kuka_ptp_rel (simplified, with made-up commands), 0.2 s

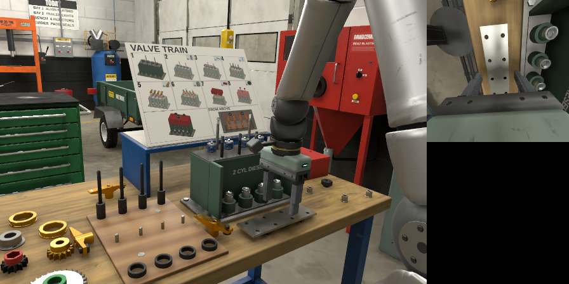R joints 11 20 -12 126 7 35 -118, 409 -143 50, 0 0 -100, 100 1 0, 72. Torso joints 459. Base. Camera -55 367 366, 80 -54 -26, -55 -83 4

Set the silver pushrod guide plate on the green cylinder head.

PTP_REL {A1 0.56, A2 1.95, A3 0.66, A4 0.46, A5 0.75, A6 -2.39, A7 -0.61}
